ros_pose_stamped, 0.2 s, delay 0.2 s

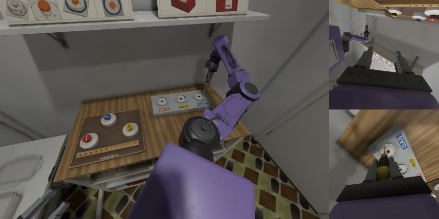R 122 -803 216, 0 0 -100, -22 97 0, 30. L 396 81 193, 0 -100 -6, 100 0 -1, 60. Base. Head -62 49. Camera 86 -69 647, 30 -58 -76, -89 -46 0
right_pose: {position: {x: 0.1218, y: -0.8026, z: 0.2160}, orientation: {x: -0.113, y: 0.994, z: -0.002, w: 0.001}}
right_gripper: {position: 0.0303}
left_pose: {position: {x: 0.3961, y: 0.0813, z: 0.1935}, orientation: {x: 0.512, y: 0.516, z: -0.486, w: 0.485}}
left_gripper: {position: 0.0604}
base: {forward: 0.0000, left: 0.0000, turn_left: 0.000}
head: {pan: -1.091, tilt: 0.856}

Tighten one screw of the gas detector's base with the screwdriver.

right_pose: {position: {x: 0.1174, y: -0.8007, z: 0.2127}, orientation: {x: 0.302, y: 0.953, z: 0.001, w: 0.003}}
right_gripper: {position: 0.0205}
left_pose: {position: {x: 0.3960, y: 0.0809, z: 0.1937}, orientation: {x: 0.512, y: 0.516, z: -0.486, w: 0.485}}
